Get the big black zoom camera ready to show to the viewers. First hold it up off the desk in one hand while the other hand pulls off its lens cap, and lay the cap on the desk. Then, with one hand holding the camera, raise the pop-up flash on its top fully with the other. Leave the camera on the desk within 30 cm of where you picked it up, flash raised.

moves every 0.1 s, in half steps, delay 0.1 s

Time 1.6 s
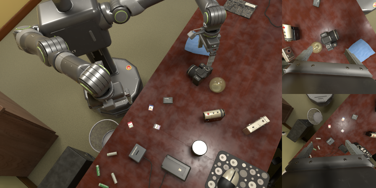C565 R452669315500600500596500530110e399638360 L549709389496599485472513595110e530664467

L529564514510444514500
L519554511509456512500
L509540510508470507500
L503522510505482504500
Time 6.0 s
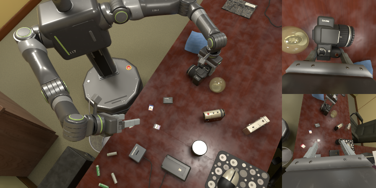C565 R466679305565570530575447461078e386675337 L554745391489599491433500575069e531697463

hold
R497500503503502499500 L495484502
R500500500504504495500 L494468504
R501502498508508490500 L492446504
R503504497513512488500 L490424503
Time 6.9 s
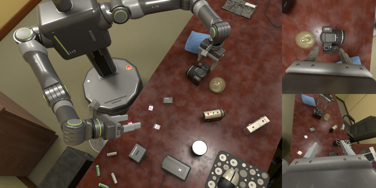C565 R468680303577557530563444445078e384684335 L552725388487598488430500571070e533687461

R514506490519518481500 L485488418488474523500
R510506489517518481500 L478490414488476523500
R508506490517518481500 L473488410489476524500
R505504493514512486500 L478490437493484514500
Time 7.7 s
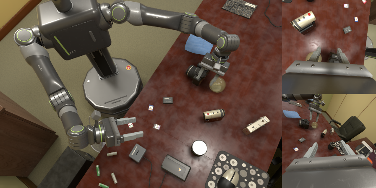C565 R473683299591534523539448424078e381699337 L546720362470591471415488552055e531701436

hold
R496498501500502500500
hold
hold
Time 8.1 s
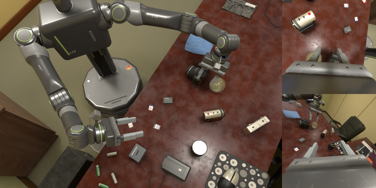C565 R473683299591534523539448424078e381699337 L546720362469591471415488552055e531701436

L499500515501502496540
L503504529505504493500
L506510549506508489500
L511512565507510486500
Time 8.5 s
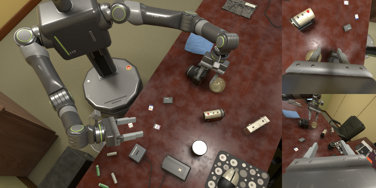C565 R473683299591534523539448424078e381699337 L547721364471592473416489553055e532700439

L515516582510514482500
L517518591512516479500
L514516586511514481500
L512514574510510482500
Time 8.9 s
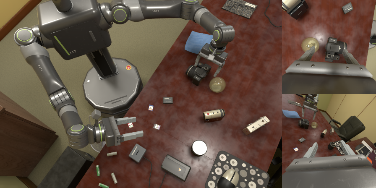C565 R473683299591534523539448424078e381699337 L551725381482597482420496560095e533692456

L508510554508508488500
L504504536505506493500
L502500518
L499498508501500498500
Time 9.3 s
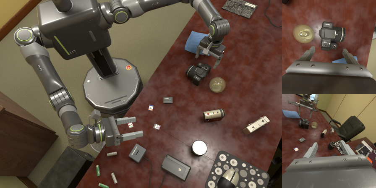C565 R473683299591534523539448424078e381699337 L553728393490599489424500565095e532678467

hold
hold
L495508502
L493520502
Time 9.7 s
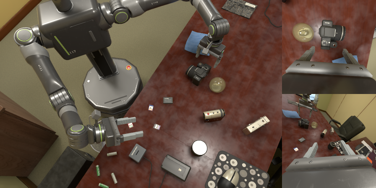C565 R473683299591534523539448424078e381699337 L553728393491599490424500566095e531677468

L493536502500502500500
L492548499
L491552497
L492548497
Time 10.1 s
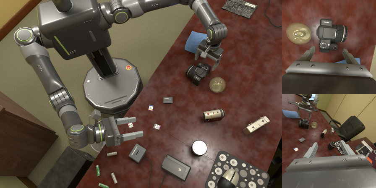C565 R473683299591535523539448424078e381699337 L552736393491599490425500566095e532684468

L494536500
L496524501
L496510501
hold
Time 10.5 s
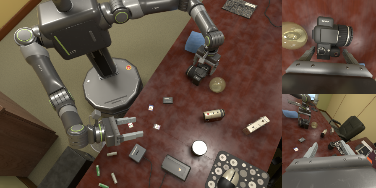C565 R473683299591534523539448424078e381699337 L552745392491599490425500566095e531693467

hold
L497496503498500499460
hold
L499496504500500500500
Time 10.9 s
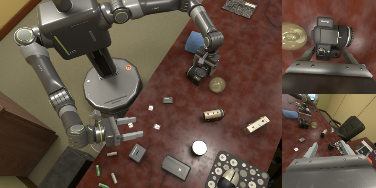C565 R473683299591534523539448424078e381699337 L551745392491599489425500566095e531693467

L499498502
hold
hold
hold
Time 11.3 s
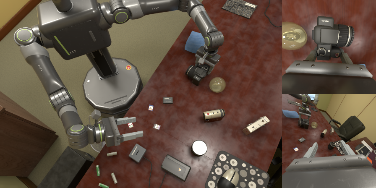C565 R473683299591534523539448424078e381699337 L552745392491599489425500566069e531693467

L497498503
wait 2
R497498501501502498500 L497484503
R498500499503502497500 L495468502
R498500499506504496500 L493442502
R499500497506506494500 L491420501
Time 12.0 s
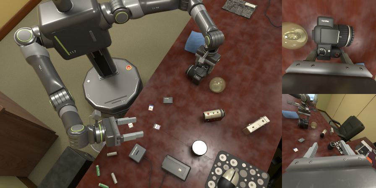C565 R473683299592533522537448423078e381699337 L551742392491599490425500566069e531691467

R501500496508508490500 L486410485496494505500
R504502495510510489500 L482414462493488513500
R506506494512512489500 L477442432491482518500
R507506492513514488500 L471470409489478524500
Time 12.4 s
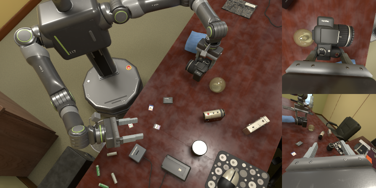C565 R474684298595526518529451418078e381703338 L549725388487598487422498563069e532684463

R508504490514514486500 L464484398491478526500
R505502491514512486500 L458484398491480526500
R503502492514512486500 L455484399489482524500
R503502492514514486500 L454484403489482524500
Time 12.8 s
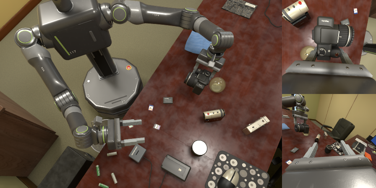C565 R477685295598515511516458411078e381710340 L542721366472593478414486550069e532701439

R505504493514514486500 L451486404491484524500
R506504494513514488500 L451486404493486525500
R505504491513512488500 L447486405494486523500
R505504491514512486500 L444486408494486523500
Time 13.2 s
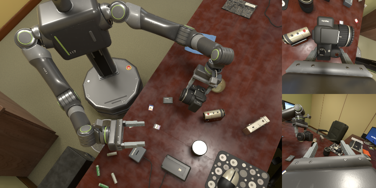C565 R478687293600504501503467406078e381716344 L532719344458585469413471540069e526707419

R503506491514514486500 L443484410495488521500
R503504492514514486500 L443484410495490521500
R503504492514514486500 L442486412496490522500
R505502493513512488500 L439486415498490523500
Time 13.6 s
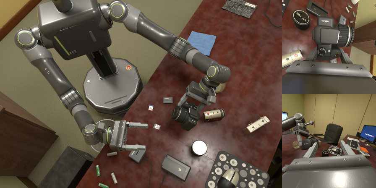C565 R480688290599494491490478403078e382720347 L520716323447576463416457533069e518708401

R503502492510512489500 L437486416499492521500
R502502494510510489500 L437486416497492520500
R501502496510508491500 L442486424498492516500
R501502496507508492500 L450488438499494515500
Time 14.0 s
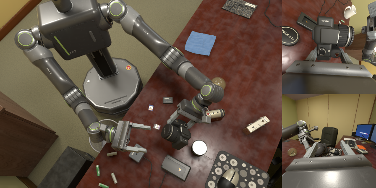C565 R481689288597487482480488403078e384723351 L506715303437567460422444527069e508704386

R500500500504506495500 L462490457498496512500
R499498502503504497500 L475492474499498508500
L489492490
L496494501
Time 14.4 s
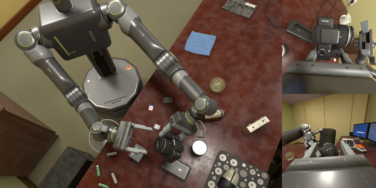C565 R482690287596483476475493403078e385725353 L498713292433562459427436524069e501699378

hold
hold
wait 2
R495496502
hold
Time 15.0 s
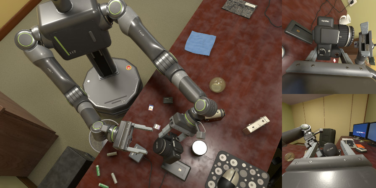C565 R482690287596483476475493403078e385725353 L498713292433561459427436524069e501698378

hold
hold
R504504501
R513512498501500498500
R522518497
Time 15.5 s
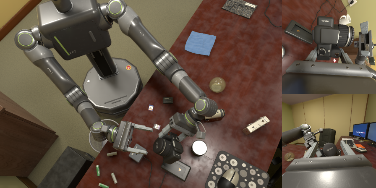C565 R483691286596483476475493403078e385724353 L498713292433561459427436524069e501698378

R525522494503500499500
R520520497
R511512498500500500500
hold
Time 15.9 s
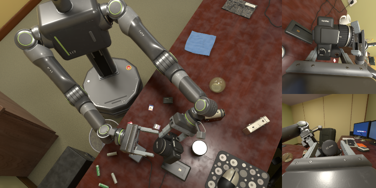C565 R488696284596483476475495403078e387720352 L498713292433561459427436524069e501698378

R497496503
R496496505
R496496505500500500468
hold
hold
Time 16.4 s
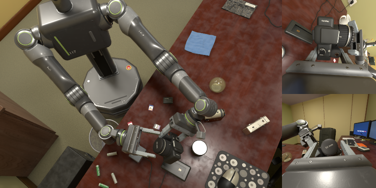C565 R489697284596483476475495403078e388719351 L498713292433561459427436524069e501698378

hold
hold
hold
hold
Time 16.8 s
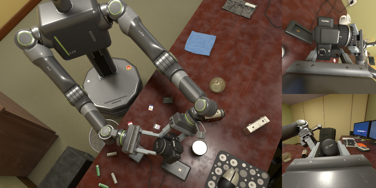C565 R489697284596483476475495403058e388719351 L498713292433561459427436524069e501698378

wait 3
R495496507
hold
R495496507
hold
hold
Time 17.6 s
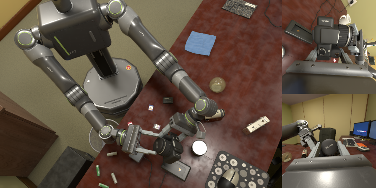C565 R489697284596483476475495403057e388719351 L498713292433561459427436524069e501698378

R487488508
R476480513
R467474514
R461470514
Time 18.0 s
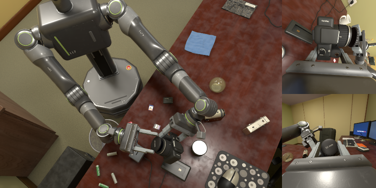C565 R487694285596483476475495403057e387721352 L498713292433561459427436524069e501698378

R453474519502498507500
R447488524504498514500 L496496505498500499500
R446514526506498524500 L495496502497500497500
R448536526508498531500 L493498502499502491500
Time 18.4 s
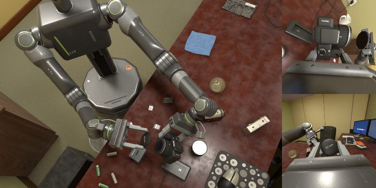C565 R477691289597491477476495403057e383728354 L498713292433562459427437524069e501698378

R449550524509498533500 L489504500501502485500
R450558522509496533500 L485506499500504481500
R450564522509496533500 L484508497502506475500
R450568522509498533500 L483508494504506472500
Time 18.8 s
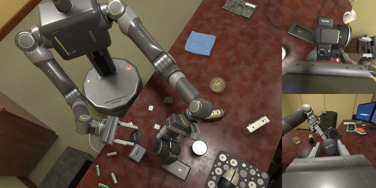C565 R466703294596517479479496402057e379734356 L496715291440570461420446526069e499699376

R450572522509498533500 L480510495503506469500
R450578521509496535500 L482512496503506469500
R451582519509496535500 L484512497503506469500
R451586519509498533500 L484508497503506469500
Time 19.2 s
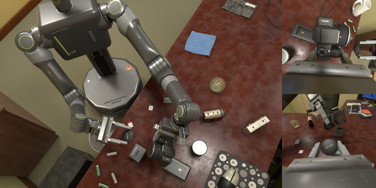C565 R455720298589543482482498402057e375739358 L493719289457584466410465528069e493700373

R453590517508498531500 L484508497503504473500
R459590513507498528500 L487504495501504479500
R473580510506498519500 L490502499499504485500
R487564508503500510500 L492498499500502489500
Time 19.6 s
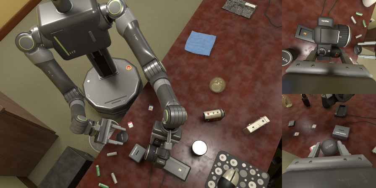C565 R446740301577562487483500401057e372744362 L490721288473591469406482530069e488701369

R494542504
R497526503499500502514
R497510501
hold
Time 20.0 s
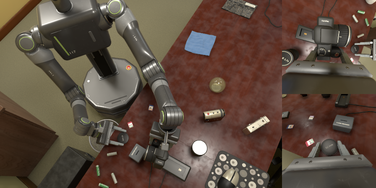C565 R445750302575565487483500401057e371747366 L490722287476592470406485531069e486701369

R497498501 L497496503
hold
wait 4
R499498502
R500498500
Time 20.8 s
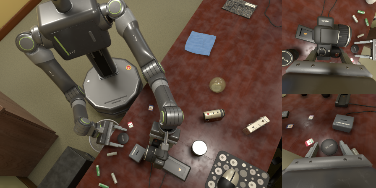C565 R445750302575565487483500401071e371747366 L490722287476592470406485531069e486702369

R501498498
hold
hold
hold
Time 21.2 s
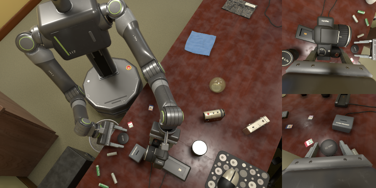C565 R445750301575565487483500401071e371747366 L490722287476592470406485531069e486702369

R492486504
R488470504
R486448504499500497500
R483428505496500492470
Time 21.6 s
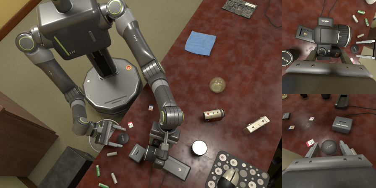C565 R444746301575565487483500401071e371746365 L490722287476592470406485531069e486702369

R485410505492500487500
R490398503487498483500
R503392497485498478500
R514392490482500472500
